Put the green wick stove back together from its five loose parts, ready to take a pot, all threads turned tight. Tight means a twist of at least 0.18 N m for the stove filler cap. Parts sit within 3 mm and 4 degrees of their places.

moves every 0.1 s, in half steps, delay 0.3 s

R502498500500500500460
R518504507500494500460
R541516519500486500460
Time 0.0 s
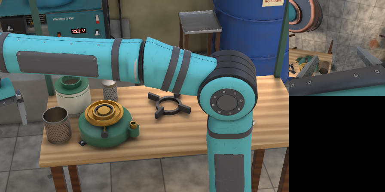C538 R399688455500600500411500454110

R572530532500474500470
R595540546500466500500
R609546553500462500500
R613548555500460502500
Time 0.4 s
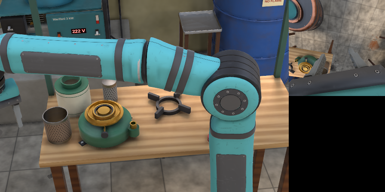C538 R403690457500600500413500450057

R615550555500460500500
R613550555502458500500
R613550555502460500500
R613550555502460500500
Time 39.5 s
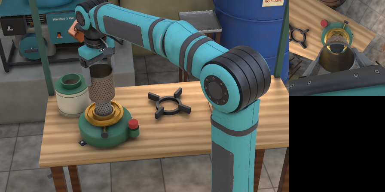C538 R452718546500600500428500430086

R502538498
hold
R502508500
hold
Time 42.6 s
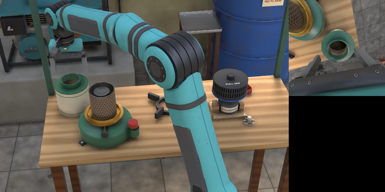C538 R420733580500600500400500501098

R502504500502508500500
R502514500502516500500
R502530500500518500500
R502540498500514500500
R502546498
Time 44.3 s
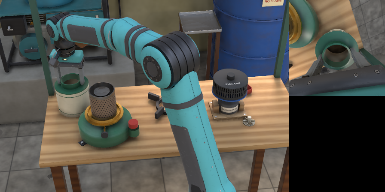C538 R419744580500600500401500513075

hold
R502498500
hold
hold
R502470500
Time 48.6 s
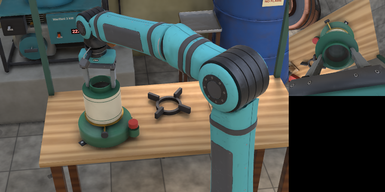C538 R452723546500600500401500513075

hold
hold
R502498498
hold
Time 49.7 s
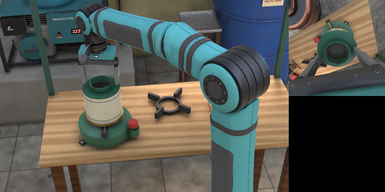C538 R452717546500600500401500512097

R617502559500488500500
R616518561500486500500
R615530559502488500500
R613540559502486500500
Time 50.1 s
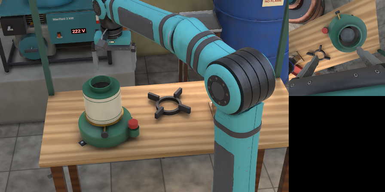C538 R467711554500600500400500505110

R609552555502488498500
R603566552500486498500
R593582548500486498500
R582594541500486500500
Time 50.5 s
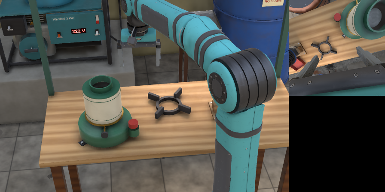C538 R486716564499600500400499498110

R566608534502488500500
R551616525502488500500
R537624518502488498500
R525622512500486498500
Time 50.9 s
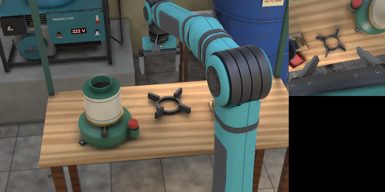C538 R502730573499600499401499489110

R514608505500488498500
R506582500500492500500
R502548498502496500500
hold
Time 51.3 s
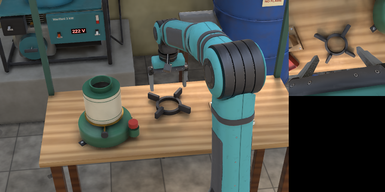C538 R509752577500600499402500482110

hold
hold
hold
hold
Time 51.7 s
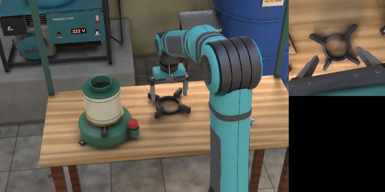C538 R509761577500600500402500479110

R498498498
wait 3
R500514498500502500500
R500530498500504500500
R498544498
R498544498
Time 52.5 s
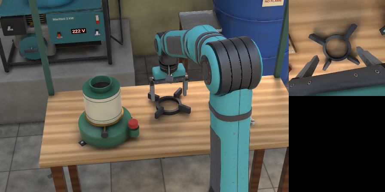C538 R509761577500600500402500479110

R500540498
R500532498
R500518498
hold
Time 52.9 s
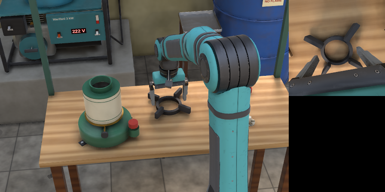C538 R509767577500600500402500481110

hold
R500498498500500500460
R500498500500500500460
R500498500500500500460
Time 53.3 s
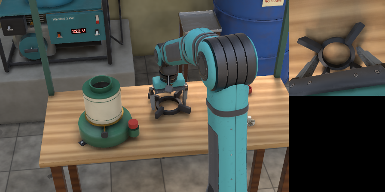C538 R509772577500600500402500481110

R500498500500500500490
R500498498500500500490
R500498498500500500490
hold
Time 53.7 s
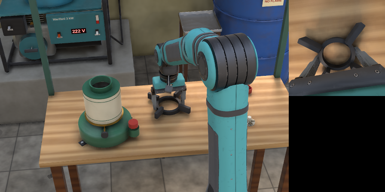C538 R509772577500600500402500481098

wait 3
R500468498
R498434498
R494392496
R487364491
R475358486
R465360480
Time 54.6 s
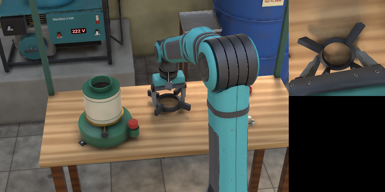C538 R509766577500600500402500481098

R452368473
R440374466
R426384461
R419394455
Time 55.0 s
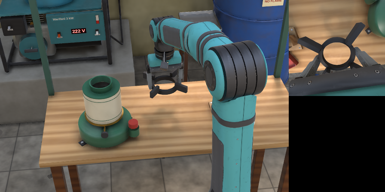C538 R504743574500600500402500481098

R409406450
R401414446
R393424443
R391432441
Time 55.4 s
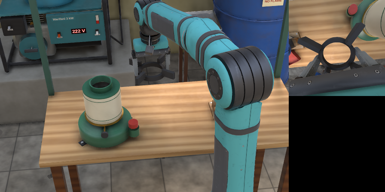C538 R492724567500600500402500481098

R388442439
R386450439
R389470441
R399492448
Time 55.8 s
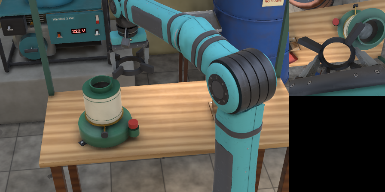C538 R474712558501600500402501481098

R428520462
R455536475
R483530487
hold
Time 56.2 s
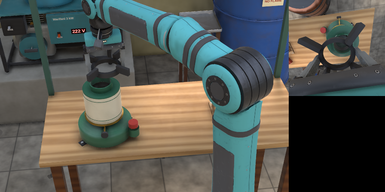C538 R455708548501600500402501481098

hold
hold
hold
hold
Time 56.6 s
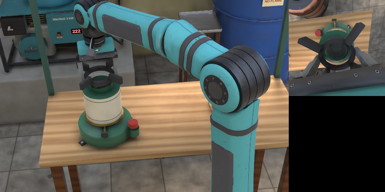C538 R451714546500600500402500481098

hold
R502494500
R504494500
hold
R502494498
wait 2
R502508498
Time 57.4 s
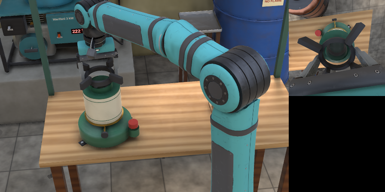C538 R451714546500600500402500481098

R502522498
R502532498
R502528498
R502524498
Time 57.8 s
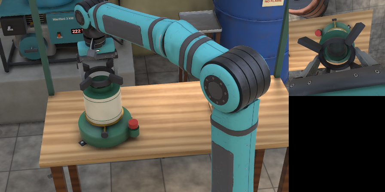C538 R451715546500600500402500481098

R502522498
R502514498
R502504498
hold
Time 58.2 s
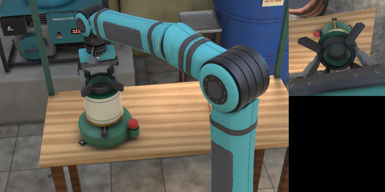C538 R451721546500600500402500481098

hold
R502494498
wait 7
R502498498500500500512
hold
hold
hold
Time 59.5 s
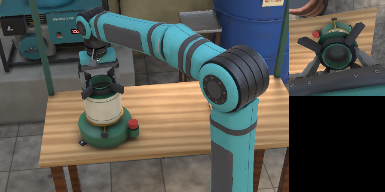C538 R452723545500600500402500481098

R500492500
R500468500
R500438500
R502402500
R502384500
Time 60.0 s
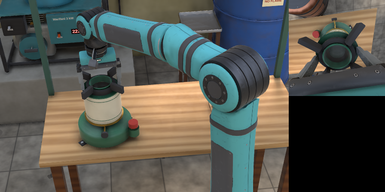C538 R452723545500600500402500481110

R502392498
R502416498
R502452498
hold
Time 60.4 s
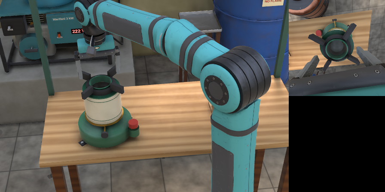C538 R452709546500600500402500481110

R502494498
hold
hold
hold
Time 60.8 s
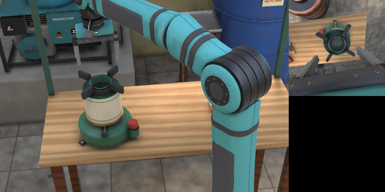C538 R452698546500600500402500481110

hold
hold
hold
hold
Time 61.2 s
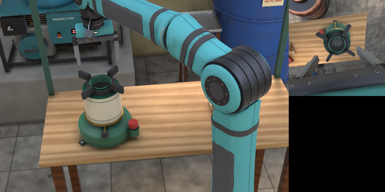C538 R452698545500600500402500481110

hold
hold
hold
hold
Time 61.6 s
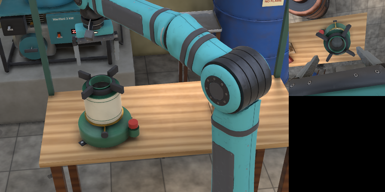C538 R452698545500600500402500481110

done
